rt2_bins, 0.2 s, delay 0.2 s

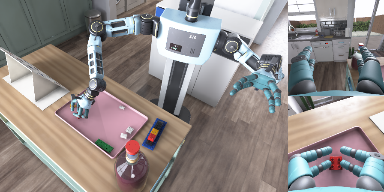R 582 -453 811, 51 -44 -73, -66 -76 0, 15, tips 19 -15 109, 19 16 109, -19 17 110, -19 -19 110. L 528 292 1214, 95 -30 -7, -30 -95 -6, 112, tips 19 66 131, 19 -66 131, -19 -66 131, -19 66 131. Base. Camera 1054 50 1660, -65 -17 -74, -32 94 6

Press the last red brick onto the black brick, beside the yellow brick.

0 128 128 133 128 128 128 235 128 128 128 128 128 128 128 127 128 128 128 128 128 128 128 128 128 128 0 128 128 128 128 128 128 128 128 128 128 128 128 128 128 128
